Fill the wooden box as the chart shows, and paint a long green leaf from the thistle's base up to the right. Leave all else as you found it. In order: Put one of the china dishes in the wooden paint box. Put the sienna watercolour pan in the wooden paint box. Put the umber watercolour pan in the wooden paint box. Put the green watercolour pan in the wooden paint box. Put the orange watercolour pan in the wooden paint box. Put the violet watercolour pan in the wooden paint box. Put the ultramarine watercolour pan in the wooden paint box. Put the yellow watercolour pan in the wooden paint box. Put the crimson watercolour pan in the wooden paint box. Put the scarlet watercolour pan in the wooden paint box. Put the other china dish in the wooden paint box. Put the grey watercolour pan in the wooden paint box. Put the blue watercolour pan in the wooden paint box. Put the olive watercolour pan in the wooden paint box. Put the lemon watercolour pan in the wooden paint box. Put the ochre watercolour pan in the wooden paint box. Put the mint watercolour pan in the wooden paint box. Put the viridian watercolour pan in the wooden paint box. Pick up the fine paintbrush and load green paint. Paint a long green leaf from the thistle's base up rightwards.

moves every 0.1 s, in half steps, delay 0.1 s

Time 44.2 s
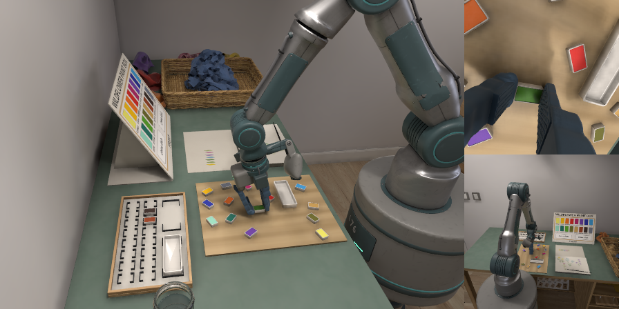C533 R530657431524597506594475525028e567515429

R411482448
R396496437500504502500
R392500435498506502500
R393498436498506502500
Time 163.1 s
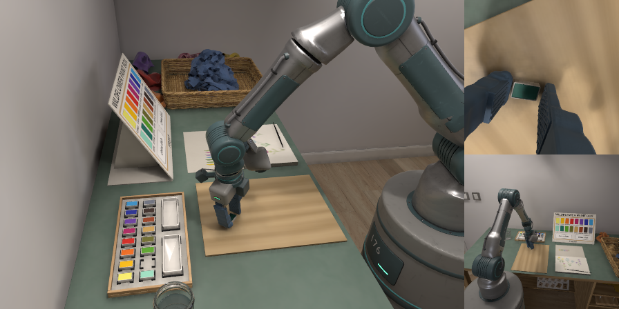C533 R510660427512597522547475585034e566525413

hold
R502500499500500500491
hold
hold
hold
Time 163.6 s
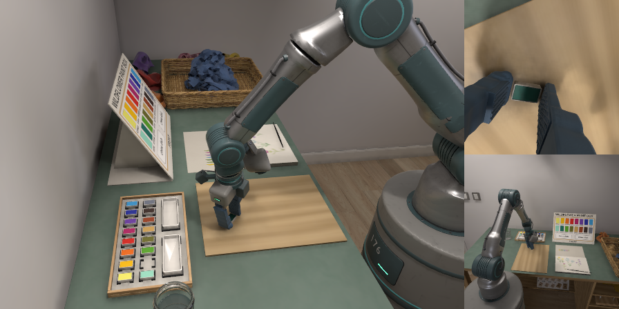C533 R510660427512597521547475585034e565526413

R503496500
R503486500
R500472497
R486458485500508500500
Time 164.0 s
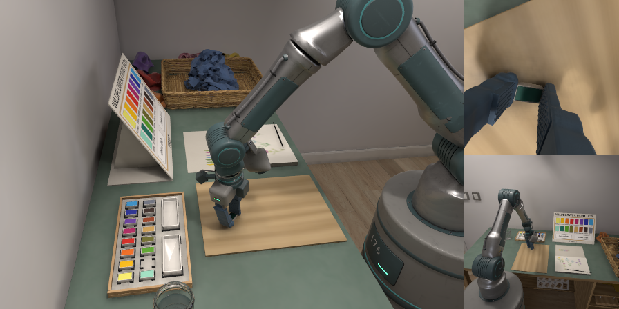C533 R510660427512597522547475585028e566525413

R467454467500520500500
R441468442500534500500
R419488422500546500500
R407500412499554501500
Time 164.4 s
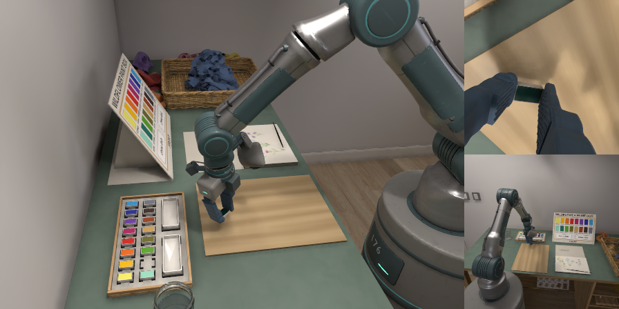C533 R503652421515597520559475577029e565526410

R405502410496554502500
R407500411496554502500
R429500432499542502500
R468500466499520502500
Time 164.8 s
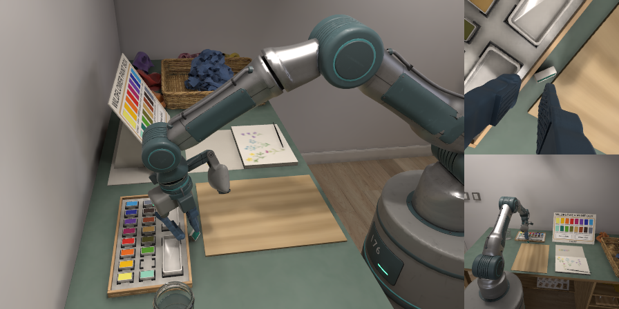C533 R483652402522597512584475548025e552543403

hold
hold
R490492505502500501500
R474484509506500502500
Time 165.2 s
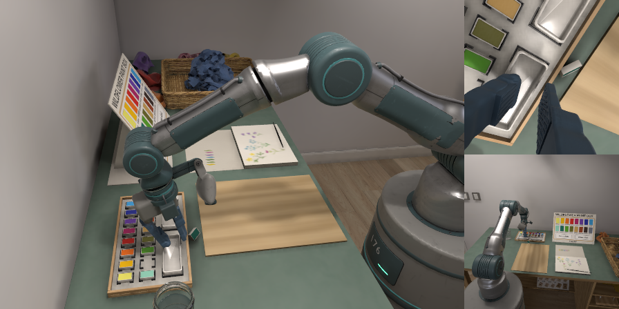C533 R478652398522597510588476540025e550548401

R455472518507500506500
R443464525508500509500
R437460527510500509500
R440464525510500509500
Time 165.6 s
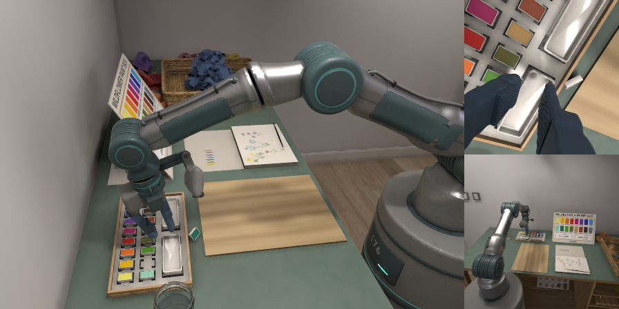C533 R469647401519597515589477539025e547553402

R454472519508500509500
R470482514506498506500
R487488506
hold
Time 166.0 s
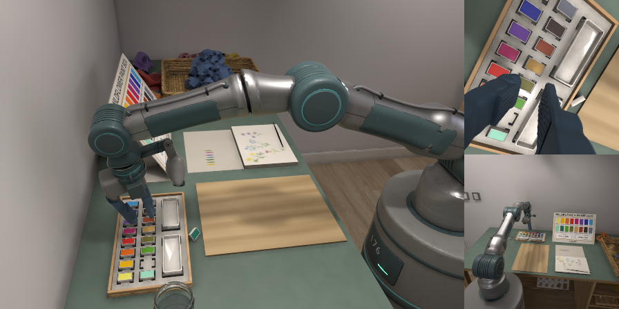C533 R459641405514597520590479538025e543562402

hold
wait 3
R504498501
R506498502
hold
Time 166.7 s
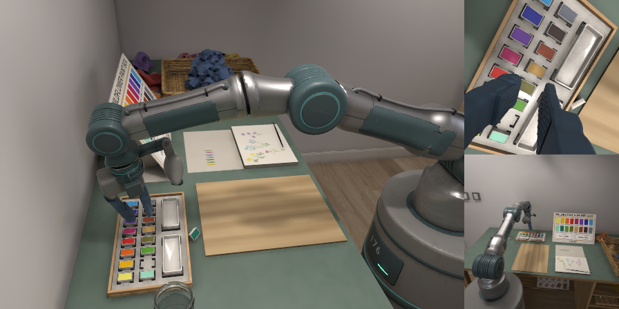C533 R458641405513597521590479538025e543563402

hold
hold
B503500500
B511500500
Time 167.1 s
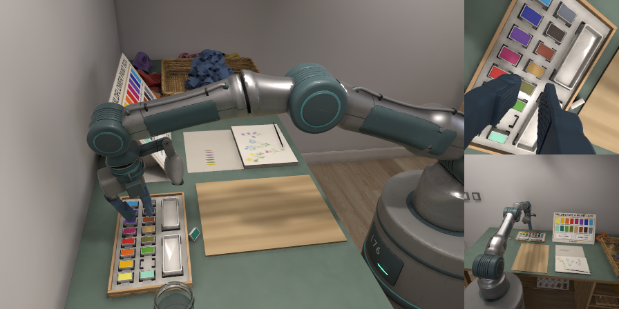C533 R458641406513597521590479538025e543562402

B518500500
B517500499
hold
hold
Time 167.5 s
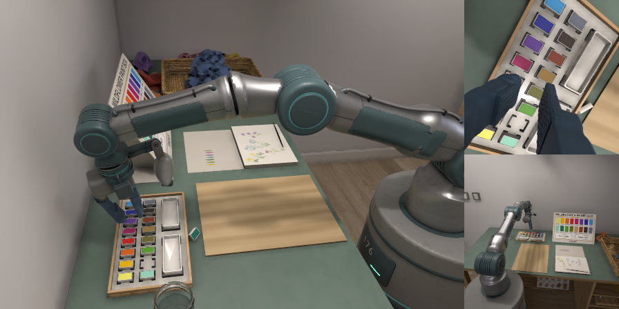C533 R452642405513597521590479538025e537563401

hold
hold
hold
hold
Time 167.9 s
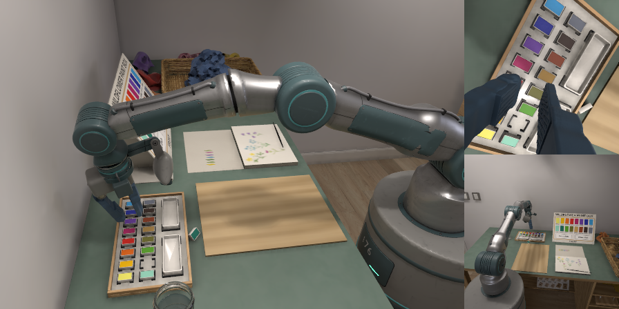C533 R452641405513597521590480538025e537562401

hold
R518502508496504505540
R536508518491508509540
R556508529484510516540
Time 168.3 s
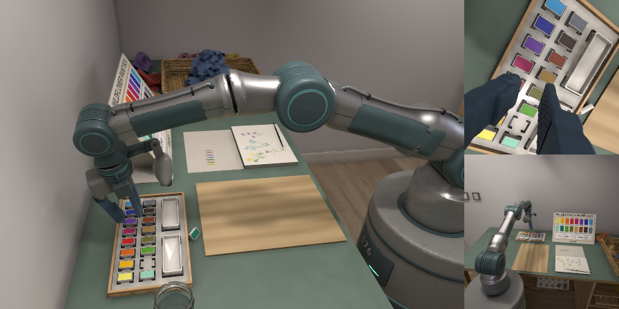C533 R453642405512597520591481537026e539559402

R567512532483514522527
R576514537482518524500
R582516540480518525500
R578522540482518524500
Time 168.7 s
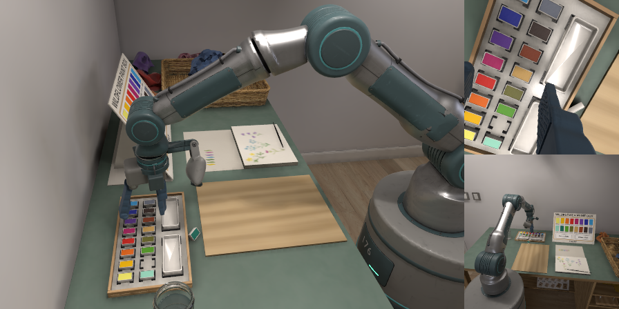C533 R464644411501600509595496531071e551535409

R568530537485518523500
R545544524490512514500
R522552510
R506550500500500500500
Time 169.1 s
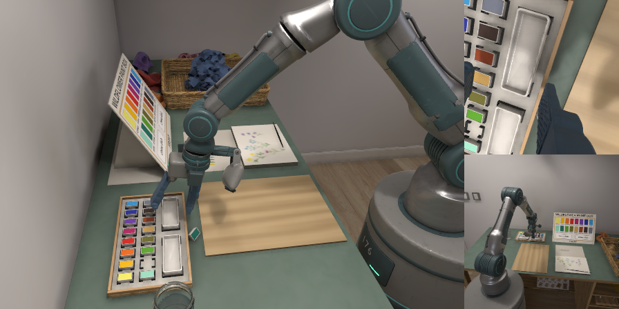C533 R480652419483598497597517517071e561524416

R502538499
R504520499
hold
R495498496
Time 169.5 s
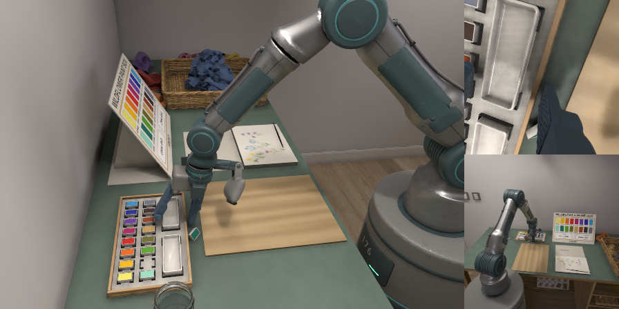C533 R481661420483598497597517517071e558528417

R486496492
R483498487
R480498484
R476496483
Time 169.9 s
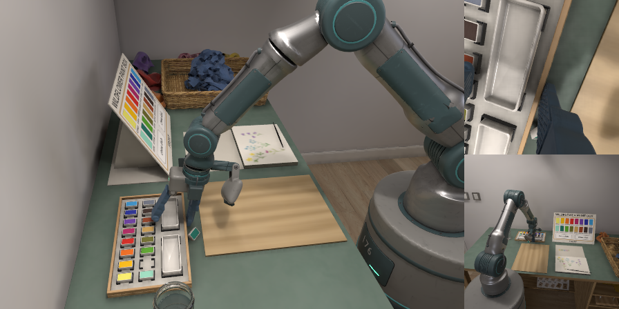C533 R479661419483599497597517517071e556529416

R474496482
R478496483
R481496485
R485496488
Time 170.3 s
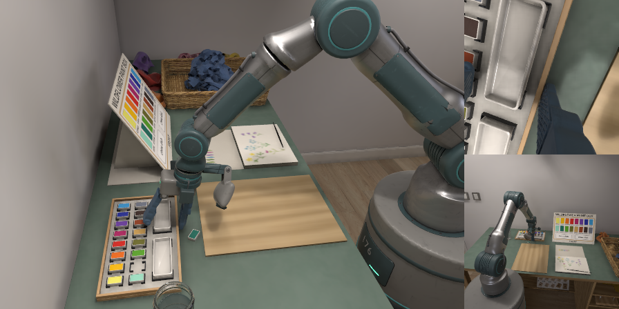C533 R474661416484599497597516517071e554531414

hold
R499482498
R506464500
R510450501
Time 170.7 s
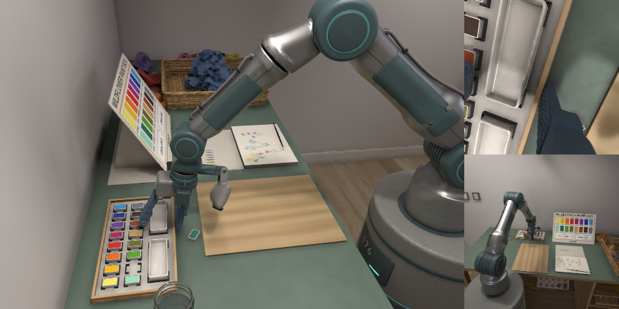C533 R472660414484599498597517517071e554532414

R511448499
R506464500
R504484499
hold
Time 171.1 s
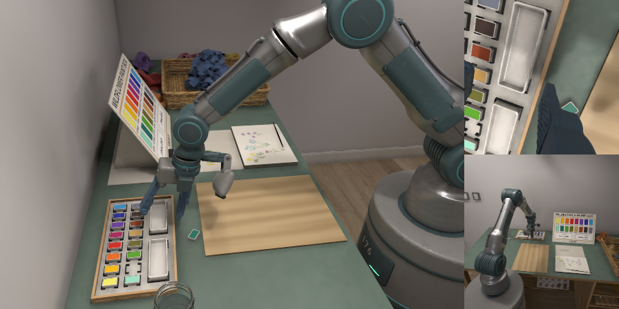C533 R474651414483598497597518517071e559526414

hold
R509498498502486494464
R516498496503470488500
R523500493506452481500
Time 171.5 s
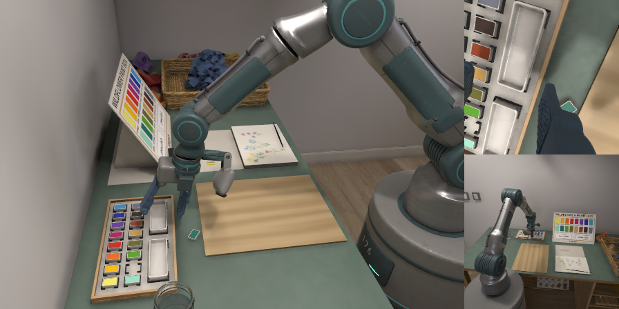C533 R474651414485599497597516521070e559526414

R529502491511438476500
R532506493515432476500
R531508495519430476500
R530510497523430479500
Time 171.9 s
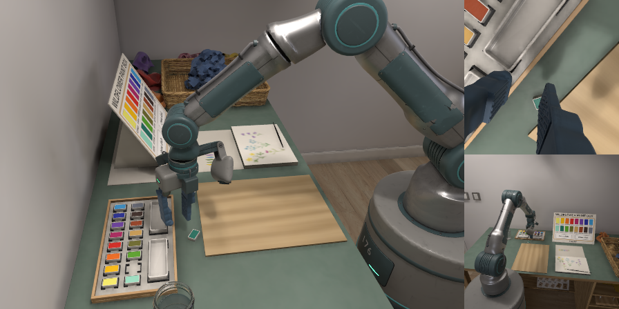C533 R480652413501600501580498560035e556529412

R528512496523434483500
R521508497519450488500
R514504499514466492500
R509502499508482497500
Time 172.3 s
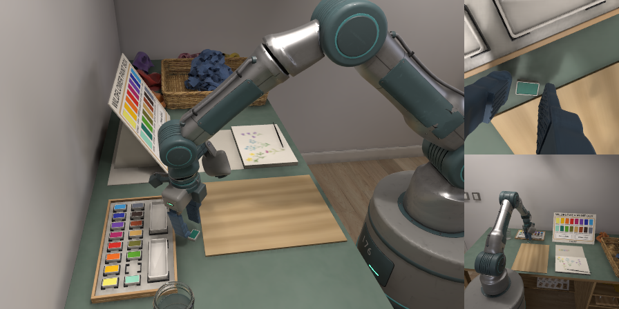C533 R485654413510598519543479588035e554532406

hold
hold
hold
hold
hold
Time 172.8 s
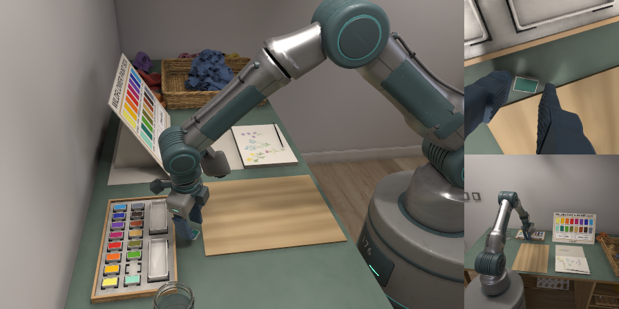C533 R486655412509597523536475590035e554532404

R500498500
hold
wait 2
R502512503
R501526506
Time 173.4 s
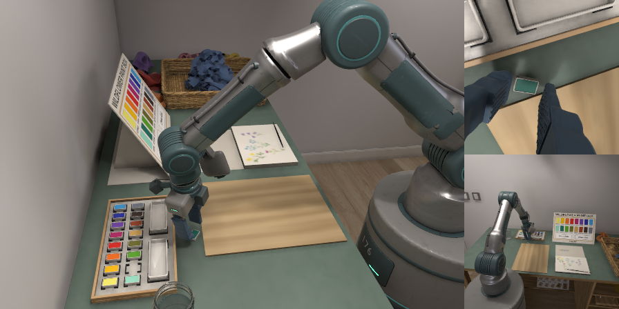C533 R486655413509597523536475590035e554532404

R503528505
R504520502
R503514501
R502510499
